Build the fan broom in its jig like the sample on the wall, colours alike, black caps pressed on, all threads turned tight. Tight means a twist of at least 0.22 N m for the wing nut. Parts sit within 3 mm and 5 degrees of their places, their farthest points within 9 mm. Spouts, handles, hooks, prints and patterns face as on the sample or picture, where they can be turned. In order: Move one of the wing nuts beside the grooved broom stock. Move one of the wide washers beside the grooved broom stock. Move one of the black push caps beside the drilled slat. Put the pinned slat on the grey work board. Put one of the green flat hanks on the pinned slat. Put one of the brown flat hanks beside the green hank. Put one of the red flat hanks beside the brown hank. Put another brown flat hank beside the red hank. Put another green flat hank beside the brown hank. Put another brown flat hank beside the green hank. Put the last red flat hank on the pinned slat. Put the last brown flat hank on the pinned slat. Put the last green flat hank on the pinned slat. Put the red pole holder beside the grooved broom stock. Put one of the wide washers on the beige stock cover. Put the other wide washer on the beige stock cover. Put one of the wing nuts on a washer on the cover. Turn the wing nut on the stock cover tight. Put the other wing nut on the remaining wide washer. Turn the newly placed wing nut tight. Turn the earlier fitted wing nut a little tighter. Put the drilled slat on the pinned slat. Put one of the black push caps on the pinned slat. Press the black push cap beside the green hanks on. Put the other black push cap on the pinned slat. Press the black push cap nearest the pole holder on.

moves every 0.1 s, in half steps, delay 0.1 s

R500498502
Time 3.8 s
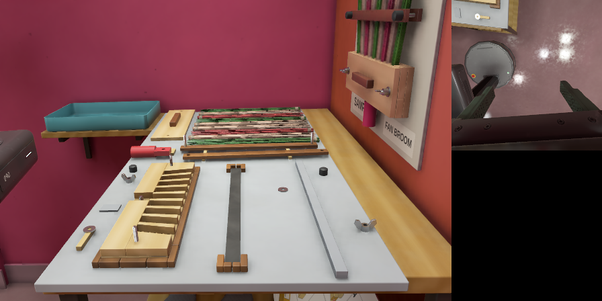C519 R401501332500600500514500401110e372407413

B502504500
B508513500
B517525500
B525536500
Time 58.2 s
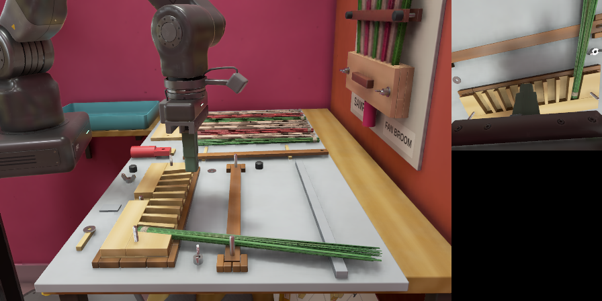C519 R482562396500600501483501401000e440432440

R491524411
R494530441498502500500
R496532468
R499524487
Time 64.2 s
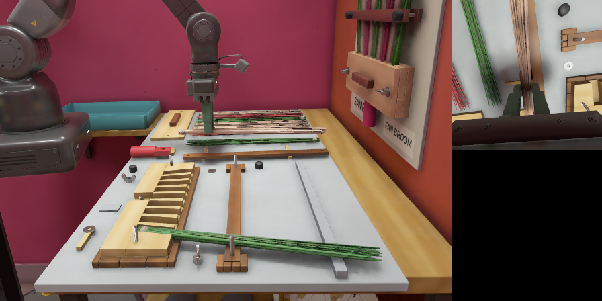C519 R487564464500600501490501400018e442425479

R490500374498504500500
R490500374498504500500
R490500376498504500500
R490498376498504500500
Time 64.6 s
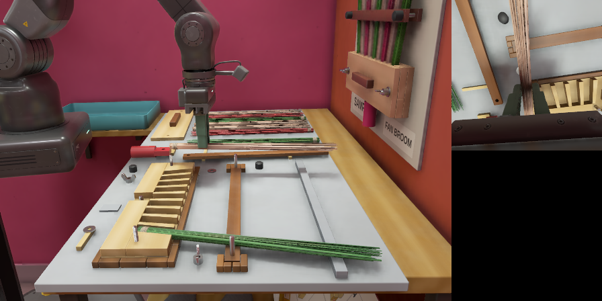C519 R485564437500600501487501401018e443427463

R490498376498504500500
R490498376498504500500
R490500376498504500500
R489500378498504500500
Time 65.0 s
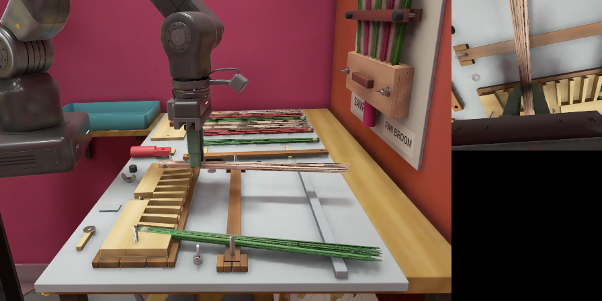C519 R483564410500600500484500401018e442431448

R488502382500504500500
R492506393
R493512412498504500500
R493518436
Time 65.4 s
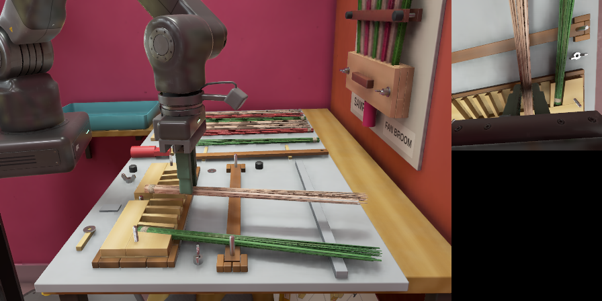C519 R481566387500600501482501402018e442437434

R495522462
R498518483
hold
R498500500
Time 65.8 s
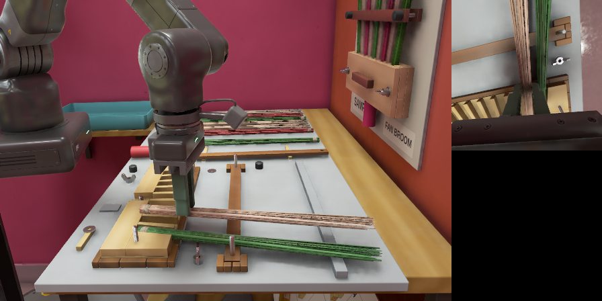C519 R481569382500600500481500402018e443441430

R498498501
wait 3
R499496504
hold
hold
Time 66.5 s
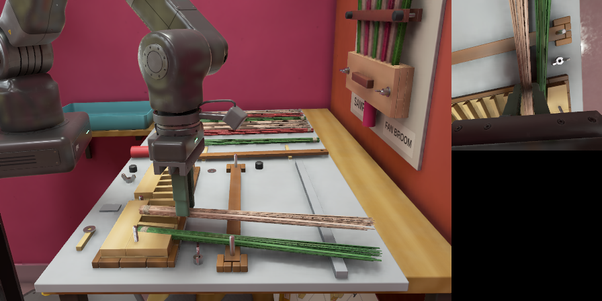C519 R481569382500600500481500402018e443441430

hold
R498506501500500500500
R498512500501500502500
R498514500
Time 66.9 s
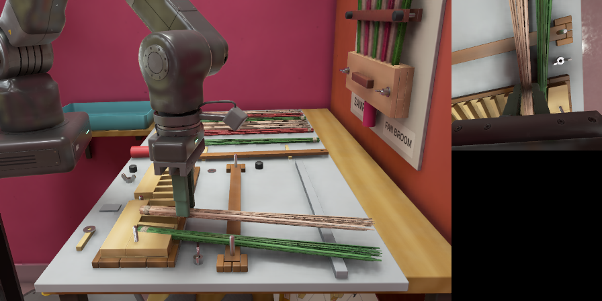C519 R481571382499600501481500402018e444442429

R498510501500500502500
R497510503
R500510502
hold
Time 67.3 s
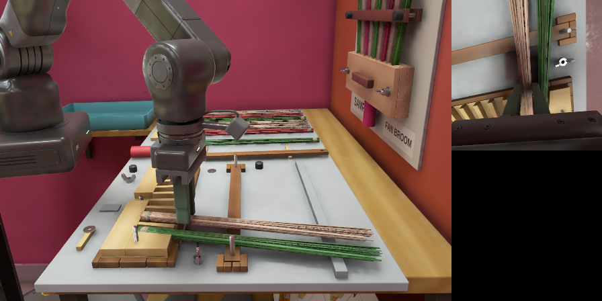C519 R481574382498600500481500402018e445444429

R498500501
R498498501
hold
hold
R498498501
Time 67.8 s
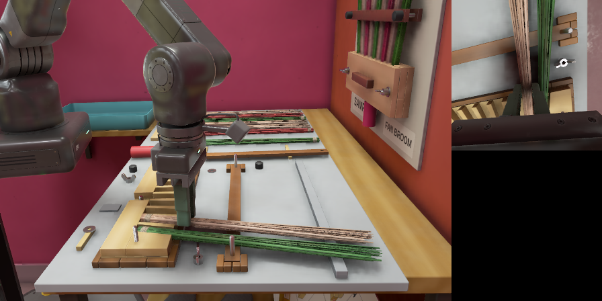C519 R481574382498600500481500402018e446444428

R498498501500500500510
hold
hold
hold
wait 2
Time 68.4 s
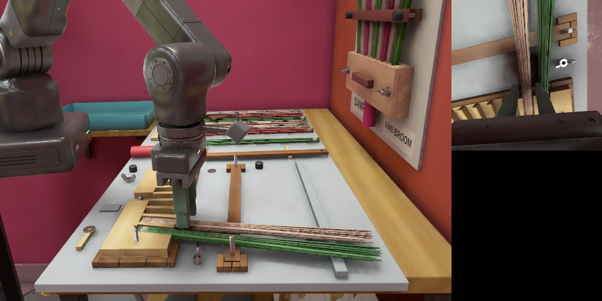C519 R481574382498600501481500402028e446444428

R498494501
R498488501
R503478513500492498500
R512468534500476500500
R528468563500456500500
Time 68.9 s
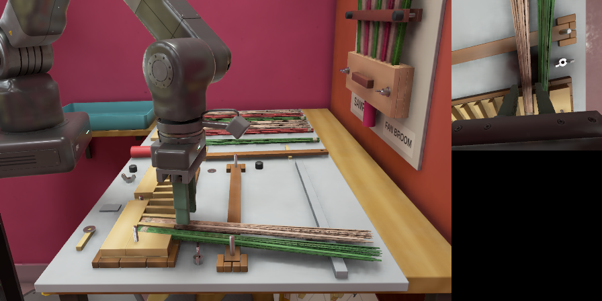C519 R481571383498600501486500401028e445441431

R541476591500438500500
R547488607500426500500
R548492611500420498500
R548498611500420498500
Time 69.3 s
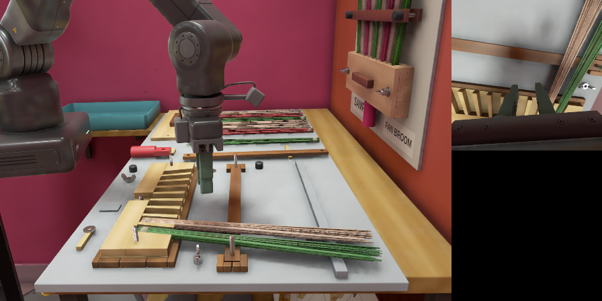C519 R491567403498600499533500405028e448437445

R548498611500420498500
R550498612500420500500
R550498612500422500500
R548498613502422499500
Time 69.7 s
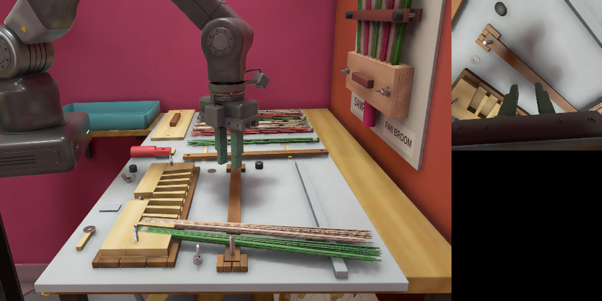C519 R502567426499600498580500440028e453436460

R548498611502422499500
R548498611500420498500
R548498611500420500500
R550498612502420500500
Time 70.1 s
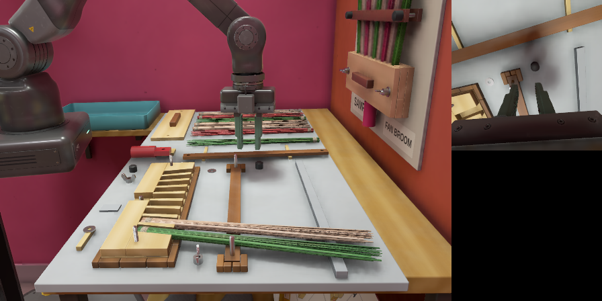C519 R513567450500600498600500495028e456438473

R550500612502422500500
R548498611502422499500
R548498611500420498500
R549498609500420500500
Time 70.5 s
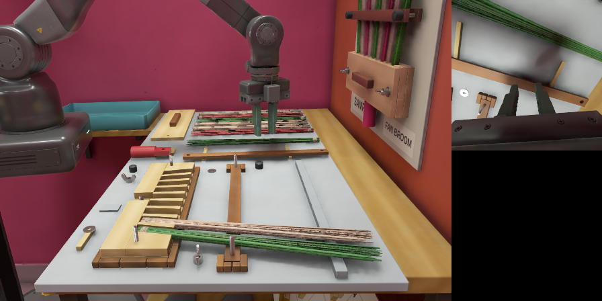C519 R524567474500600499586500551028e460442487

R549498609502420500500
R549500607502422500500
R546504604500424500500
R540512595500432498500
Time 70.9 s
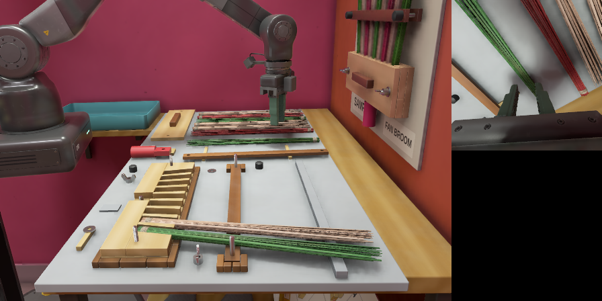C519 R535567497500600499543501590028e464450499

R534520579502444499500
R524526553502462500500
R514528528500478500500
R503522511
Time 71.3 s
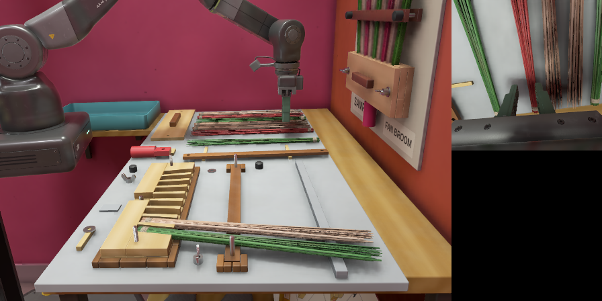C519 R542572512500600500508500600028e467459506

R500510502
R498500500502500499500
hold
R499498498500500500500
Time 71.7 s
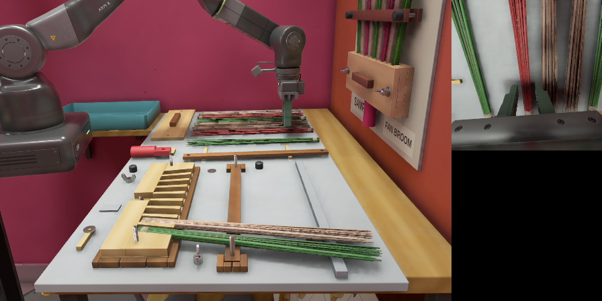C519 R542574513500600500505500600028e468459506

hold
hold
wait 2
R499498498
hold
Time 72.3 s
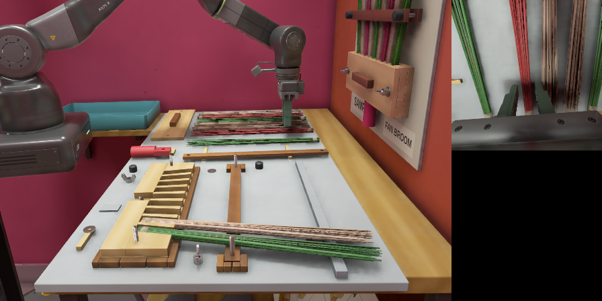C519 R542574512500600500505500600028e468460506

hold
hold
R499508498
R499516498
R498520500500498500500
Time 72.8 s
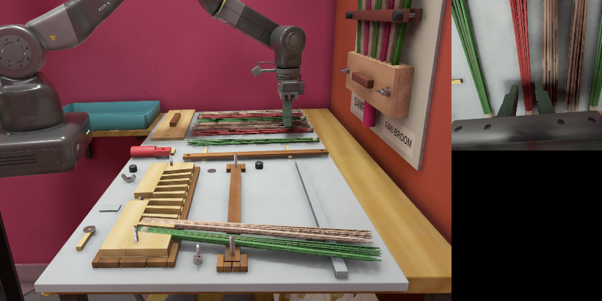C519 R542575512500600500505500600028e469461506

R498514500
R498508500
hold
hold
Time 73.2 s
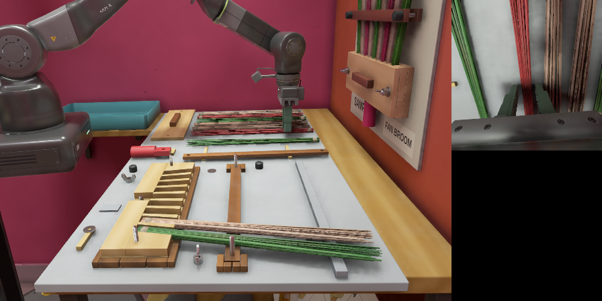C519 R542578512500600500504500600028e469462507

hold
R498498500500500500472
hold
hold
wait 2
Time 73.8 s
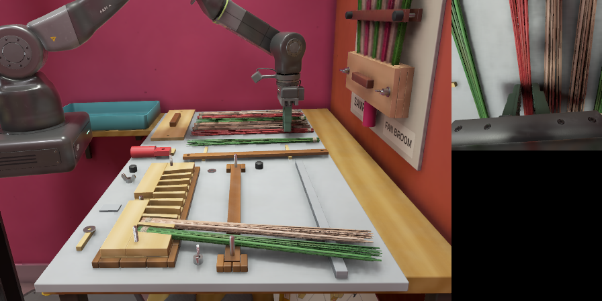C519 R542578512500600500504500600018e469462507

hold
R498488500
R498472500
R492456484500512500500
R478446457500532500500
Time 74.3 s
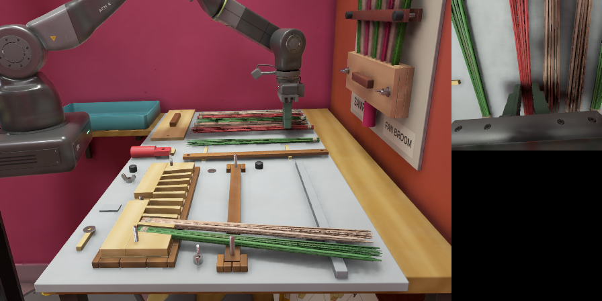C519 R542573511500600500508500600018e467459506

R465452427500552500500
R453470406500570500500
R447488392501580502500
R443496389500582502500
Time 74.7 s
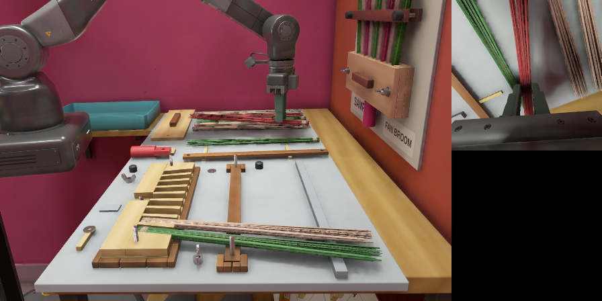C519 R533567493500600500553500585018e462447495

R443498389500582500500
R443498389500584500500
R445498389500584502500
R445498389500582502500
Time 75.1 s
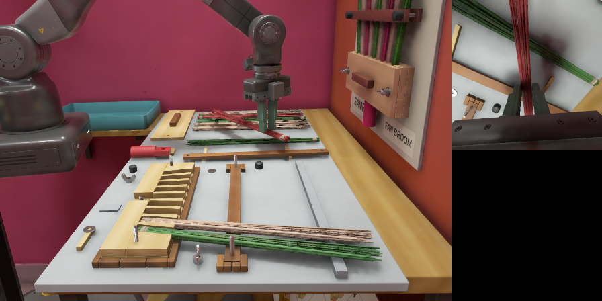C519 R521566469500600501593500538018e458440482

R445498389500582500500
R443498389500584500500
R443498391500584502500
R445500391500582502500
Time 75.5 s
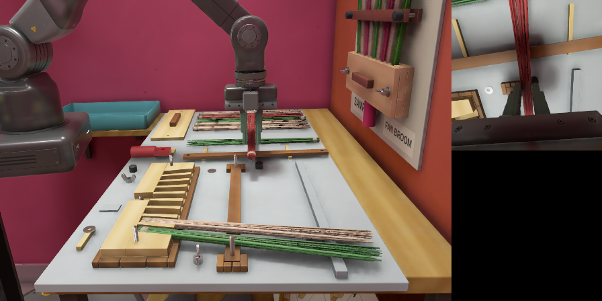C519 R509566445500600501597500477018e454436468

R445498391498582501500
R445498391498582500500
R445498391500582500500
R445498391500584500500
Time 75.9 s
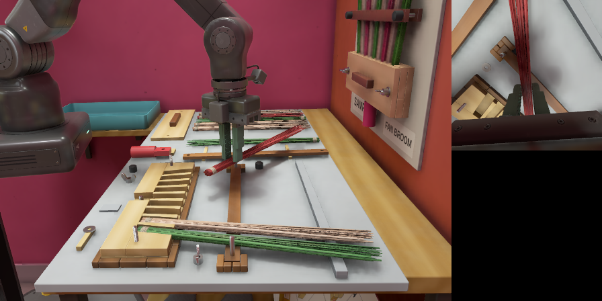C519 R497567422500600500566500425018e450435454

R447500392500582500500
R446500394500580500500
R450502405500574500500
R456504419498562501500
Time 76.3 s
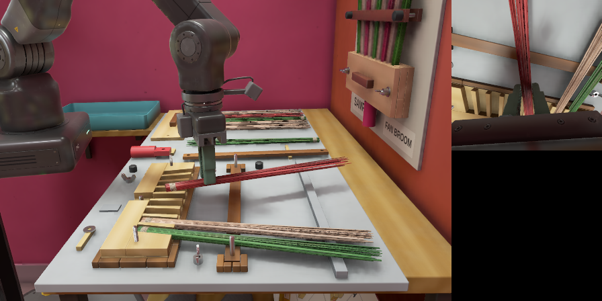C519 R486567399500600501512501401018e445436440

R468508438498546501500
R479512460498532500500
R487510478500518500500
R494504492
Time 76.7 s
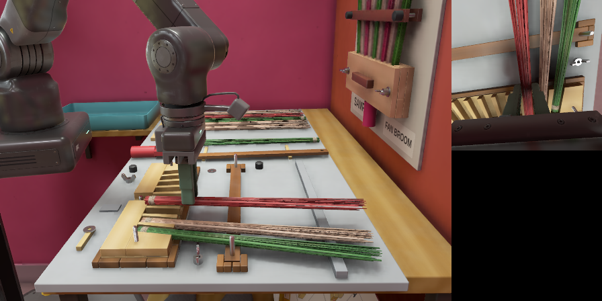C519 R481570389499600500486500401018e444439434

hold
R500498502499500498500
hold
hold
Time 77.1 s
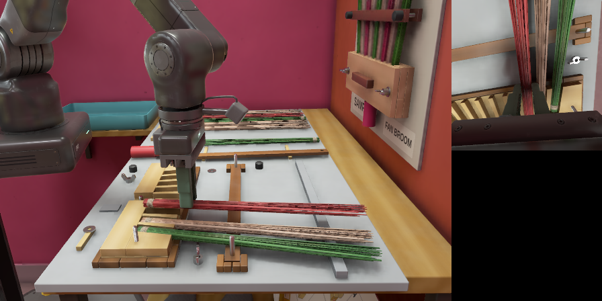C519 R481570389500600500486500401018e444439434

R500502502500500502500
R499508504501500504500
R499512504
R498512501
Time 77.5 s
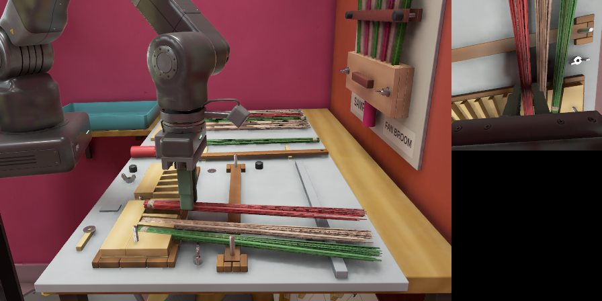C519 R481571389498600500486500401018e445440433

R498512501
R498510501
R498506501
hold
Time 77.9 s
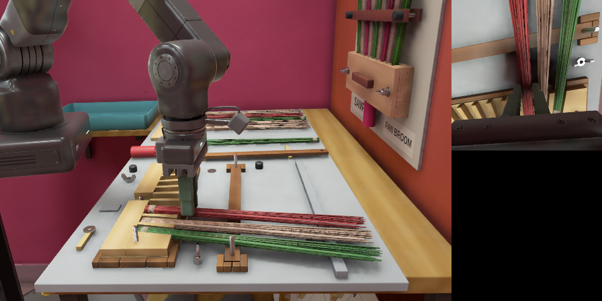C519 R481574389498600500486500401018e446442433

R498498501500500502500
hold
hold
hold
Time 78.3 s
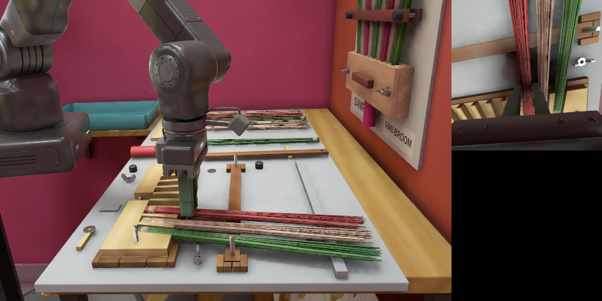C519 R481574389498600500486500401018e446442433

hold
hold
R497498503
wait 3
R500498502500500500510
hold
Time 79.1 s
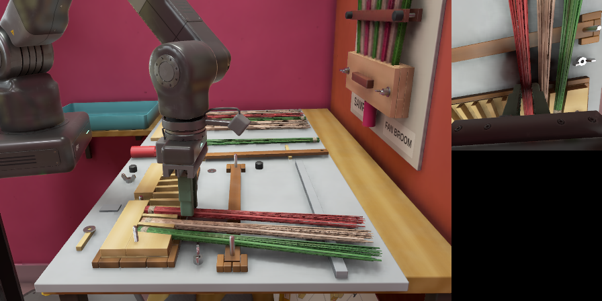C519 R481574389497600500485500401018e446442433

hold
hold
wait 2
R498496501
R498488501
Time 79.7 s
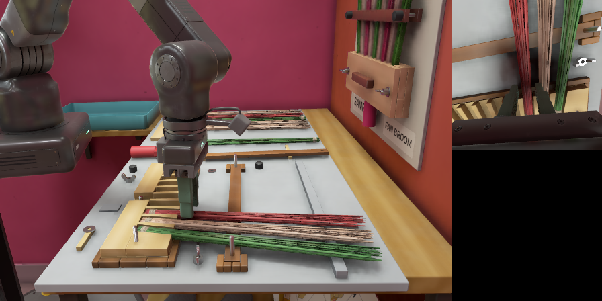C519 R481574389497600500486500401028e446442433

R498482516
R501478544
R503480577500498498500
R506486607
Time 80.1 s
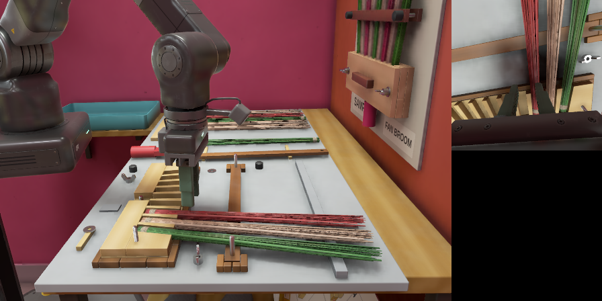C519 R482570398498600500486500401028e445437439

R506492623500498500500
R507496628500498500500
R506498625500498498500
R504500625500496498500
